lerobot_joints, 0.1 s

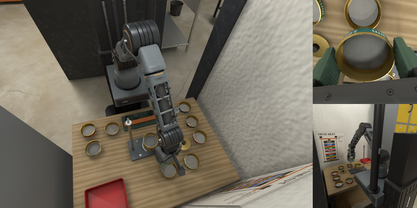R joints -7 36 101 2 35 -8, 553 67 135, 14 4 -99, 24 -97 0, 80. Torso joints 486. Base. Camera 689 -90 807, -52 25 -82, 33 94 8
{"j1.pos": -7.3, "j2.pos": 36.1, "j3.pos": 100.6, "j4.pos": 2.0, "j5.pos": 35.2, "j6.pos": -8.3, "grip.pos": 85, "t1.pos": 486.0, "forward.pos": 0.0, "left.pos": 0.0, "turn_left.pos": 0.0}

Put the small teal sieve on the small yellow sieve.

{"j1.pos": -5.6, "j2.pos": 28.6, "j3.pos": 114.7, "j4.pos": 1.8, "j5.pos": 27.2, "j6.pos": -6.3, "grip.pos": 75, "t1.pos": 486.0, "forward.pos": 0.0, "left.pos": 0.0, "turn_left.pos": 0.0}
